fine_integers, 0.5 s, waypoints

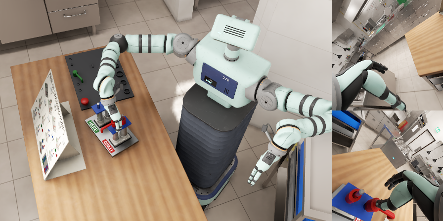R 521 -241 205, 2 -3 -100, 43 90 -2, 40, tips 13 13 105, 18 65 106, 3 66 106. L 418 375 365, 0 0 -100, -100 0 0, 81, tips 13 10 103, 18 -89 104, 3 -90 105. Base. Camera 1137 425 1544, -49 -33 -81, -62 78 6
52080,-24111,20498,6787,30371,-408,3951,1294,1344,10485,1751,6539,10565,300,6570,10561,41775,37528,36508,-22193,22202,-13,8060,1273,1033,10331,1781,-8903,10426,347,-8952,10525,0,0,0

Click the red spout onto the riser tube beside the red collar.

51052,-26382,21031,6791,30342,-139,3969,1256,1368,10479,1747,6533,10567,304,6634,10557,41729,37510,36603,-22186,22193,-19,8060,1273,1033,10331,1781,-8902,10426,347,-8952,10525,2,-2,1
